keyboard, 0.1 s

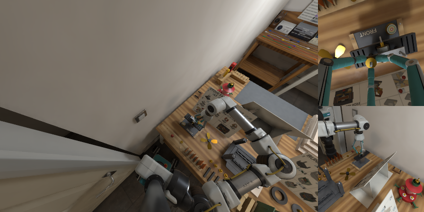R 334 853 293, 0 100 0, 8 0 100, 23, tips 0 -18 199, 16 9 199, -15 9 199. Base. Camera 1021, 0 88 47, 100 1 0

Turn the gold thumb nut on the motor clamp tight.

> w1 x3 index 1 1 0 middle 1 -1 0
